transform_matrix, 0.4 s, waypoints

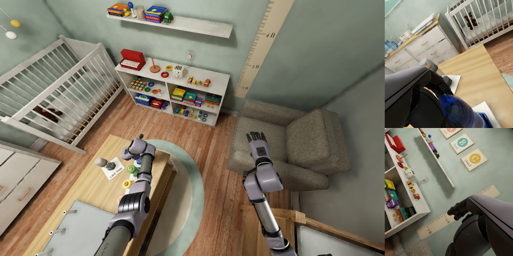R 409 -369 1163, 42 -38 -82, 89 2 45, 96, tips 15 -12 123, 26 105 124, 5 106 125, -16 106 122, -40 102 103. L 565 332 945, 0 0 -100, -16 -99 0, 46, tips 16 -14 124, 23 -75 125, 5 -75 125, -12 -43 55, -28 -40 51. Base. Camera 225 -12 1800, 48 -9 -87, -19 -98 0
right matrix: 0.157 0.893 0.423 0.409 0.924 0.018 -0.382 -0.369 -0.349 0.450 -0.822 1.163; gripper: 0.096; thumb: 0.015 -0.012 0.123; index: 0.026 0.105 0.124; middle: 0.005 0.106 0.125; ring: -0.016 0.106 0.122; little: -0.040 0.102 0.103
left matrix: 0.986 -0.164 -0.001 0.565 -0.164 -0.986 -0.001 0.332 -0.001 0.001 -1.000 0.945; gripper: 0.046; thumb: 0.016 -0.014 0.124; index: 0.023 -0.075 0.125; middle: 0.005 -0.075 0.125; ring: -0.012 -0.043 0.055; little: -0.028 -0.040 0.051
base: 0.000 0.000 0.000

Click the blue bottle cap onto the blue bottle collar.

right matrix: 0.165 0.896 0.413 0.407 0.925 0.004 -0.379 -0.369 -0.341 0.445 -0.828 1.163
left matrix: 0.987 -0.159 -0.004 0.558 -0.159 -0.987 -0.001 0.331 -0.004 0.002 -1.000 0.933; gripper: 0.030; thumb: 0.018 -0.052 0.113; index: 0.022 -0.056 0.121; middle: 0.005 -0.057 0.119
